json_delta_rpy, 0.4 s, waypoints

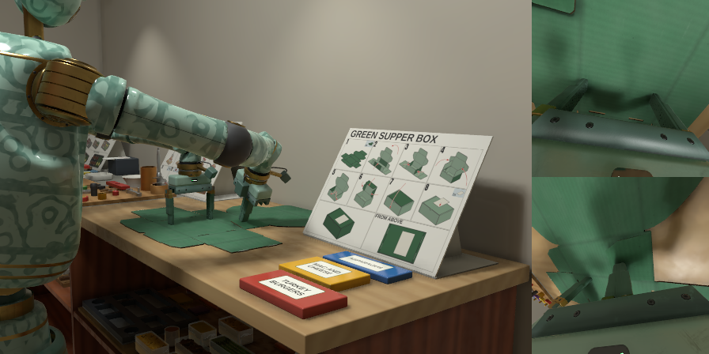R 603 -38 24, 1 43 -90, -3 -90 -43, 0. L 506 78 15, 0 0 -100, -100 3 0, 110. Base. Camera -249 -1223 327, 61 78 -13, 79 -62 0

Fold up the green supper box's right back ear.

{"right": {"position": {"x": -22.4, "y": -33.8, "z": 38.9}, "rotation": {"roll": -6.1, "pitch": 0.3, "yaw": 0.0}}, "left": {"position": {"x": -0.5, "y": -0.6, "z": -9.5}, "rotation": {"roll": -0.1, "pitch": -0.2, "yaw": -0.2}}, "base": {"forward": 0.1, "left": 0.0, "turn_left": 0.0}}
